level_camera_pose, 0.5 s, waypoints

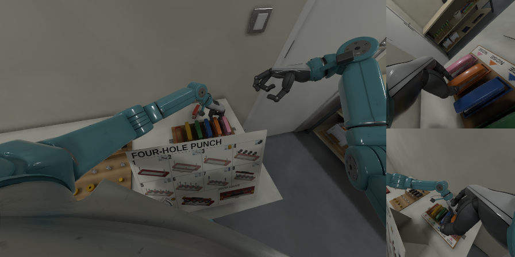R 231 285 351, -58 71 -40, -56 0 83, 19, tips 17 23 106, 17 71 108, 6 44 74. L 120 534 458, 0 100 0, -97 0 -24, 6, tips 16 -33 124, 15 -64 125, 7 -44 63. Base. Camera 586, 0 80 60, 100 0 0
R558571338442571460444500583019t500500500i500500500m500500500 L530634364500600500403500476006t500500500i500500500m500500500 B500500500

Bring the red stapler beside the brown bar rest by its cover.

R558571338442571460444500583018t501500500i500500499m500500499 L525620368502600506401503487021t499511500i500492500m500500509
